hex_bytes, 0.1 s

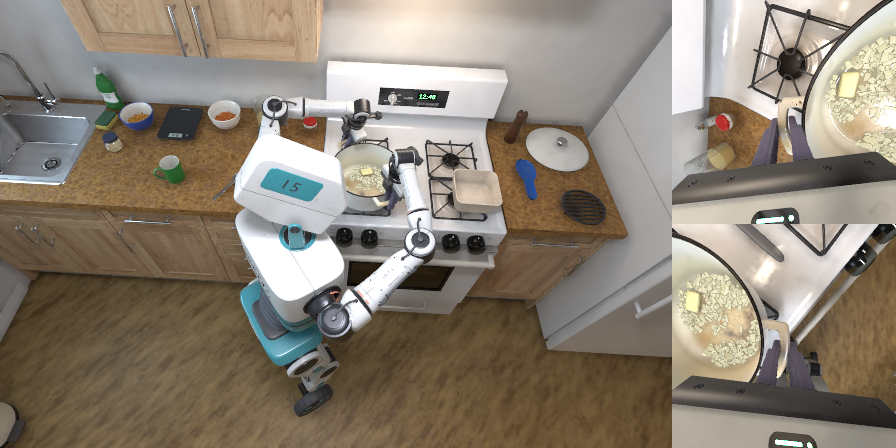R 222 1160 867, -4 100 6, 44 7 -89, 16. L 67 1158 1179, -17 93 32, 41 36 -84, 19. Base. Camera 2216, 2 83 56, 100 -2 0

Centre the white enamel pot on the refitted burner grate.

8017F9820800800800FF97FF816821800800800FFA800800800
